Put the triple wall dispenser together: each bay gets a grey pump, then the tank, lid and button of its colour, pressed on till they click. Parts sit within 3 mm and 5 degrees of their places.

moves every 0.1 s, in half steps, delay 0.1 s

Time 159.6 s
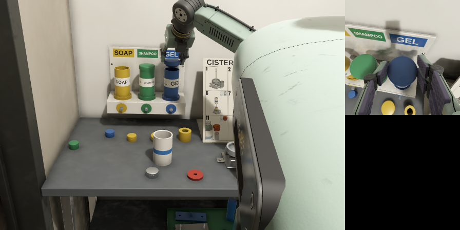C524 R503561512485572567598500522055e578552421

R500518500
R500524500
R500524500
R499522502498500499500
R501524502494500498500
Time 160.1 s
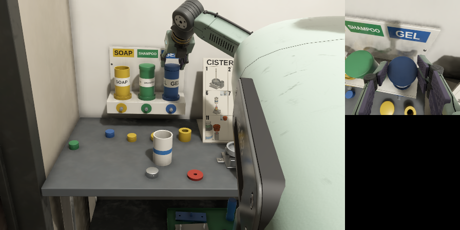C524 R503566513485572568598500522055e580554421

R501532504
R500538506492500498500
R502544507
hold
hold
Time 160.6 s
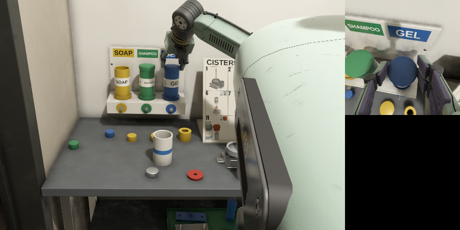C524 R503566512485572567598500522055e580555422

R500534506
R501526504494500498500
R501516502498500499500e504498499
R499508502498500499513
hold
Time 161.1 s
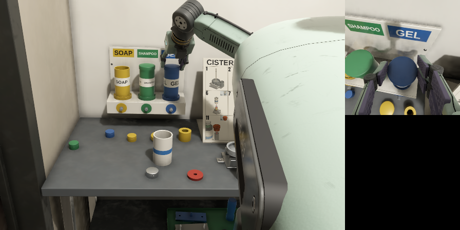C524 R503566512485572567598500522055e580555421

hold
R500500500
hold
hold
R501498498
R502492494
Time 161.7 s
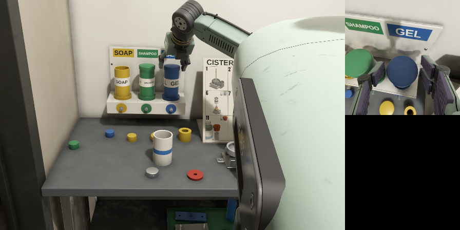C524 R503567513485573567598500522068e580554421

R504482487
R504472472500502500500
R505468456502506501506
R501488440502512501500
R496512428502518501500e521488492
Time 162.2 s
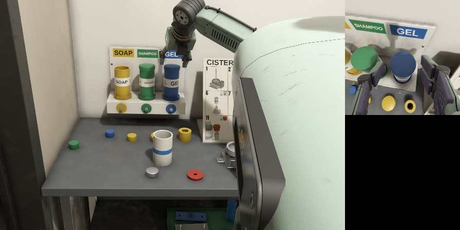C524 R503562506486572568598500520068e583552420

R488534430502526501500e504488495
R479550437502532499500
R470564454502534499500
R464574468502534499500
R463576478504532499500
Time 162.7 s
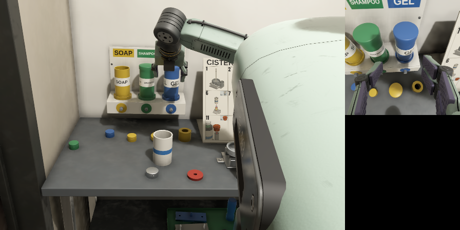C524 R499571489503570571600500495074e581550420

R461576482504532499500
R467578486502534499500
R473580486502534499500e429532508
R480580482504532499500e438532505
R490576478504530499500e448524501
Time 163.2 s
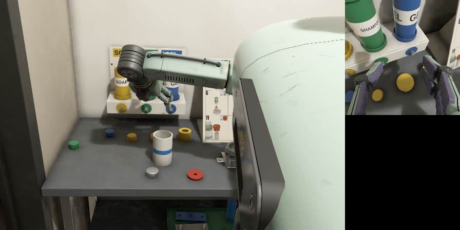C524 R490593485526568569593500464074e562558423

R499568481502524499500e465510498
R506556485501516498500e478500498
R509538490500508500500e494496498
R506524495500504500500e499494498
R504512499e498496499
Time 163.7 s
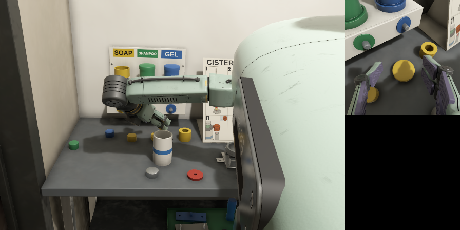C524 R490609480540565564585500447074e554561423

hold
hold
hold
R499502502
R501508504
R505516506
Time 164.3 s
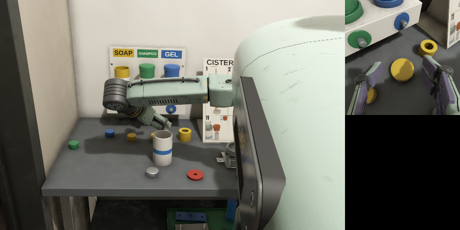C524 R490611480541565564584500446074e553561423

R506522508
R505528510
R507530511
R507526511
R506522508
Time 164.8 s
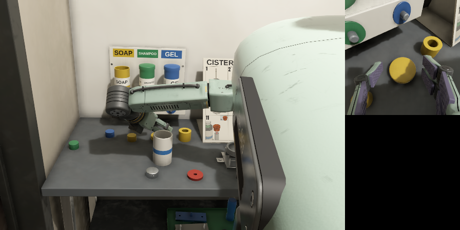C524 R492617482541565564584500446074e554564424

R503516505
R501508502
R499502502
R500500500500500500469
R500500500
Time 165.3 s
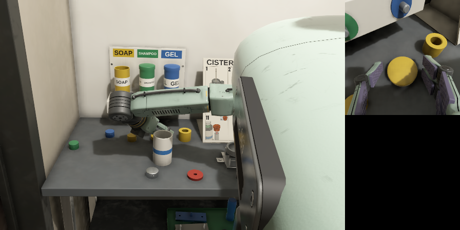C524 R493621484541565564584500446074e555566424

hold
hold
hold
hold
hold
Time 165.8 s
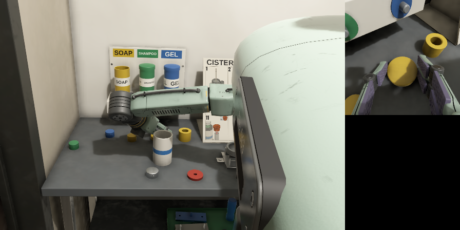C524 R493621484541565564584500446055e555566424

hold
hold
hold
R498490499
R497478497500498500500
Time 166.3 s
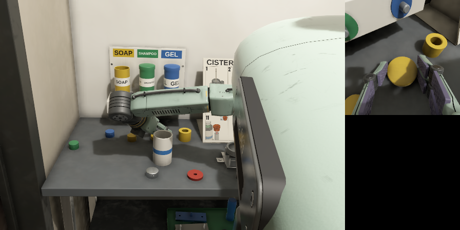C524 R493621484541565564584500446055e555566424

R493458494500496500500e504472495
R491440495500492500500e506462493
R483422495500484500500e513456491
R476414497498474499500e517452491
R471410500500470500500e520452489
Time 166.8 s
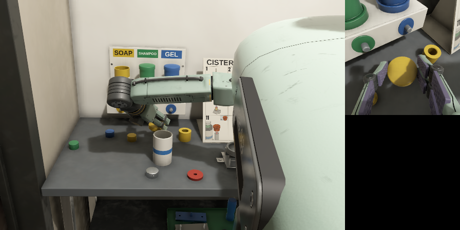C524 R490607483536565567588500453055e556558423

R468410503500470500500e519454487
R467412505500470500500e514460488
R467414507500470500500e512468489
R464412510502470501500e507488496
R461416513502470501500
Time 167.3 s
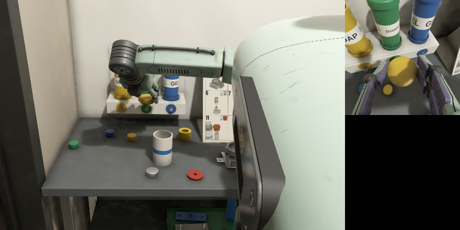C524 R481583484516566574598499480055e560547420

R458418523500470500500e491508502
R454422528500470500500e481508501
R453434540502470501500
R451446552502470501500
R453466565501470502500
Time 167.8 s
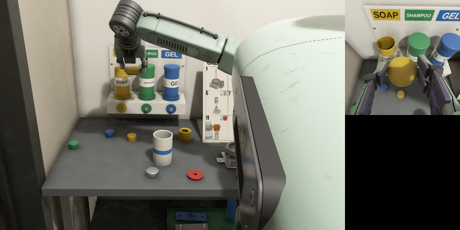C524 R469561490494566575600499508055e556547419

R457490575501472502500
R467510567502480501500
R478522554502486501500
R488522534
R494520519502498501500
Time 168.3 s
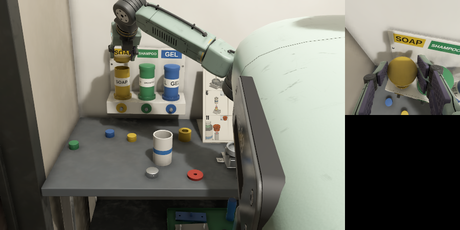C524 R459559507478566572596500530055e544550418

R498510508
hold
hold
R500502500
hold
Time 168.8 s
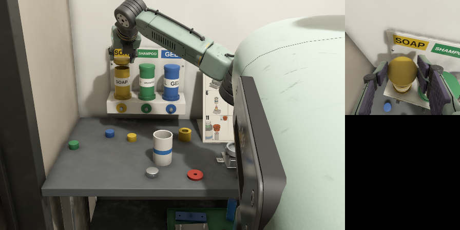C524 R459561510477565572595500530055e543552418

hold
R501504498
R501508498
R500514500
R500520500
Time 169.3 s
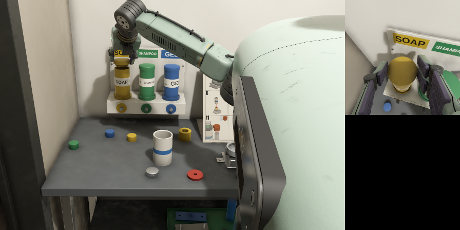C524 R459562510477565572595500530055e544552419

R500522500
R499522502
R499520502498500499500
R499524502494500498500
R501532504
